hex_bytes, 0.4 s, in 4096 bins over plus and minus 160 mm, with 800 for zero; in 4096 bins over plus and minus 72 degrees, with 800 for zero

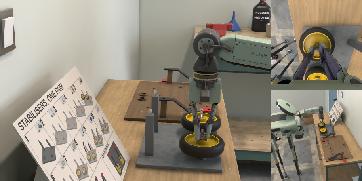R 185 461 1090, 1 100 0, -99 1 15, 16. Base. Camera 551, 0 30 95, 100 0 0

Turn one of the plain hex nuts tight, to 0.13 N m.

8087FF803806806D23EFD800800800
